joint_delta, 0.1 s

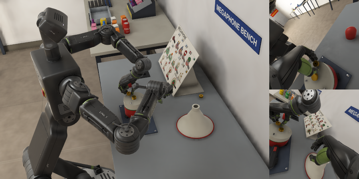R joints 60 75 -59 121 85 -45 -1, 447 -224 204, 15 15 -98, 70 68 21, 19, tips 15 30 124, 24 64 125, 6 64 125, -10 40 66, -21 39 59. L joints 93 2 -107 81 117 -104 -144, 368 16 126, 0 0 -100, 74 -67 0, 23, tips 13 -25 124, 24 -61 125, 7 -65 126, -10 -43 56, -22 -42 51. Torso joints 455. Base. Camera -138 -1291 1163, 31 74 -59, 89 -44 -8

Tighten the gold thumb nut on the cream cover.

R498499502499499499500501t500500500m500500500r500500500l501500499 L481557522487570570691510t502502500i500490500m499494499r500502506l501502505 B500500500
